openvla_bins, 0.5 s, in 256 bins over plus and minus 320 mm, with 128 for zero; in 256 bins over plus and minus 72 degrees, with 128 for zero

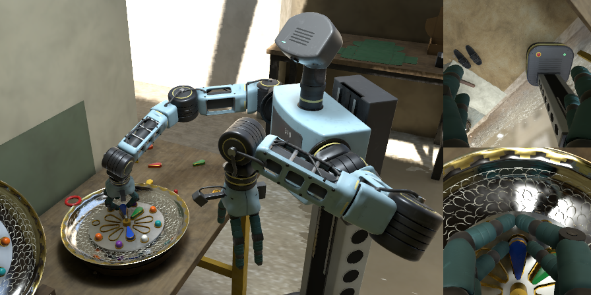R -316 168 1351, -15 58 80, 94 -17 30, 0, tips 19 -9 128, 19 5 127, -19 18 131, -19 -16 131. L 34 179 859, -1 86 50, -27 -49 83, 112, tips 19 66 131, 19 -66 131, -19 -66 131, -19 66 131. Base. Camera 919, 1 -87 -50

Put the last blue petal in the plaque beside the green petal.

128 129 129 128 128 128 18 128 126 129 128 131 129 128 131 129 128 125 129 128 128 128 128 128 128 255 128 128 128 128 128 128 128 128 128 128 128 128 128 128 128
